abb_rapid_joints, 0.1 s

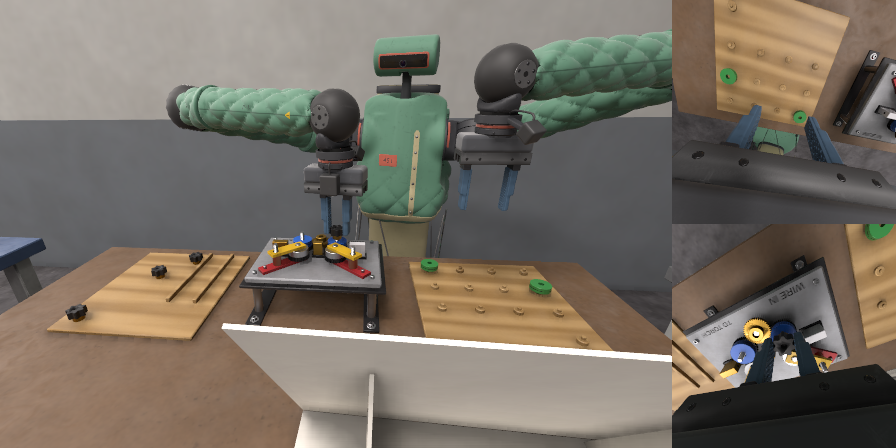R joints 108 38 -98 106 103 -88 -108, 739 -91 130, 1 2 -100, 7 100 2, 27. L joints 123 44 -110 110 -68 86 69, 708 173 189, 0 0 -100, 14 -99 0, 60. Torso joints 532. Camera 1300 44 376, -90 -22 -38, -23 97 -1
T_ROB_R: MoveAbsJ [107.6,37.6,-97.9,106.4,103.2,-87.6,-108.1], vmax, fine, tool0;
T_ROB_R: g_MoveTo 27.2;
T_ROB_L: MoveAbsJ [122.8,43.9,-110.1,110.1,-67.6,85.6,69.4], vmax, fine, tool0;
T_ROB_L: g_MoveTo 59.7;
Set_torso [531.8];

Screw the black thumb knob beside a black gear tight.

T_ROB_R: MoveAbsJ [108.9,37.5,-99.6,106.4,104.1,-86.6,-83.6], vmax, fine, tool0;
T_ROB_R: g_MoveTo 0.1;
